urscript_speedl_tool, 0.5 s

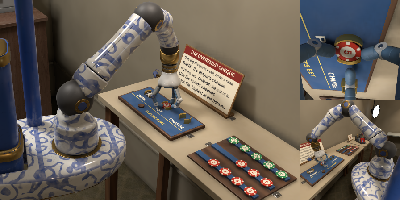R 126 895 1493, 6 98 -19, 99 -4 11, 40, tips 0 -32 133, 22 14 132, -22 13 132. Base. Camera 912, 3 50 86, 100 -5 0

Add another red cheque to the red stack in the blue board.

speedl(in_tool([0.000, 0.000, 0.000, 0.00, 0.00, 0.00]), a=5)
rq_move(167)
set_thumb([0.000, -0.001, 0.003])
set_index([0.010, 0.006, 0.004])
set_middle([-0.010, 0.005, 0.004])
set_base([0.000, 0.000, 0.000])
